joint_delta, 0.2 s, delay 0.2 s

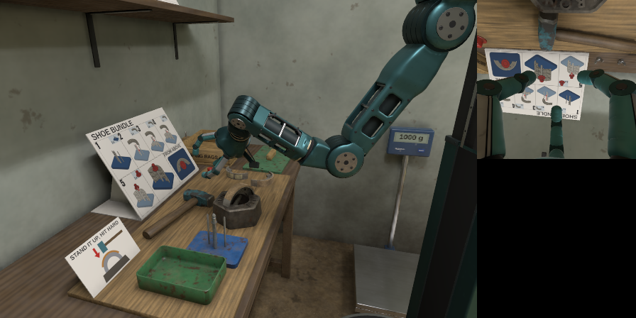R joints -1 25 98 -47 -106 -47, 608 -119 175, 68 -31 -66, 62 73 30, 68, tips 0 -42 152, 37 21 152, -37 21 152. Torso joints 697. Base. Camera 483 731 501, 3 -94 -35, -100 -3 -2

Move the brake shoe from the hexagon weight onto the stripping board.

R509478569497526272501t500501500i500500500m500500500 B500500500
